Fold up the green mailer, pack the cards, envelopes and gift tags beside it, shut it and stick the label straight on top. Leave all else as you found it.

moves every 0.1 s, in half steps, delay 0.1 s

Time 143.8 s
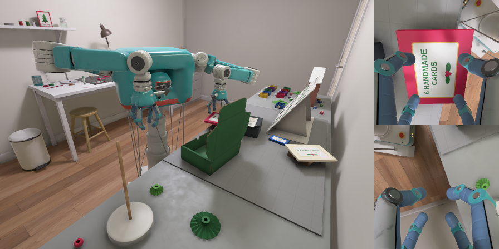C525 R458570400501600500479500402042t500472623i528500623m500528623r472500623e383514406 L542592486499600500404499471078t500546623i546500623m500455623r454500623e592558535

R413472515500510500500
R434480510499510502500
R466486506
R489494503
L499498502
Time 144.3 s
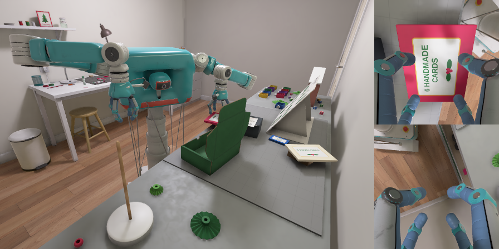C525 R441565402500600500472500404043t500472623i528500623m500529623r472500623e369511410 L543592486500600500404499471078t500546623i546500623m500455623r454500623e592559535

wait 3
Lt500504500i505500500m500495500r495500500
Lt500522499i522500499m500478499r478500499
Lt500543490i544500490m500456490r457500490
Lt500551479i551500480m500449480r449500480
Lt500538478i541500475m500458475r459500475
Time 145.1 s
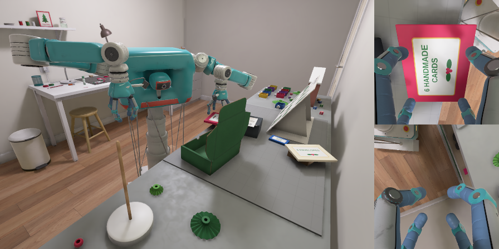C525 R442565402500600500472500404043t500472623i528500623m500529623r472500623e369511410 L543592486500600500404499471126t500575620i574500621m500427621r427500621e592558535

Lt500521483m500477481
hold
hold
L499500502i503500496m500498497r497500496
L499514502t500496504i499500501m500502502r501500501e501496505
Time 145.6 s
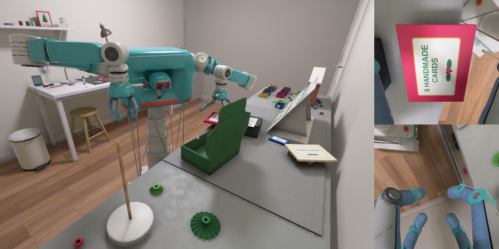C525 R442565402500600500472500404043t500472623i528500623m500529623r472500623e369511410 L543592486500600500404500471126t500604600i602500603m500398602r398500603e592559535

L499530502t500496504e505490512
L502538501e505486512
L502540501t500501499e504488509
L502538501e499500509
L501534503t500498501i506500494m500493493r494500494
